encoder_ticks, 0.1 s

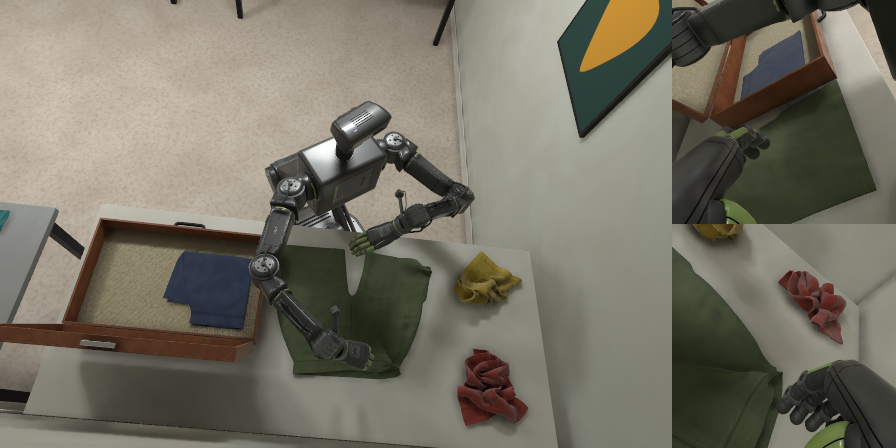R joints 102 47 -93 59 118 -71 -42, 606 -303 149, 0 0 -100, 61 79 0, 57, tips 15 10 125, 21 83 126, 4 82 126, -13 82 122, -27 84 110. L joints 90 19 -61 106 109 -82 -15, 324 -51 202, -1 -1 -100, 28 96 -1, 96, tips 15 34 108, 21 -127 109, 4 -127 111, -13 -128 107, -30 -122 87. Torso joints 290. Base. Camera 678 -575 1516, -33 30 -90, 52 85 10
3212,2581,993,2725,3388,1237,1571,57,15,10,125,21,83,126,4,82,126,-13,82,122,-27,84,110,3071,2261,1356,3257,3291,1118,1878,96,15,34,108,21,-127,109,4,-127,111,-13,-128,107,-30,-122,87,290,0,0,2048

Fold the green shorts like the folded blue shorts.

3194,2581,989,2723,3389,1253,1556,52,15,12,125,21,79,126,4,78,126,-13,79,122,-27,81,109,3042,2258,1323,3273,3287,1141,1822,96,15,30,112,21,-123,112,4,-123,114,-13,-124,111,-29,-120,90,289,0,0,2048
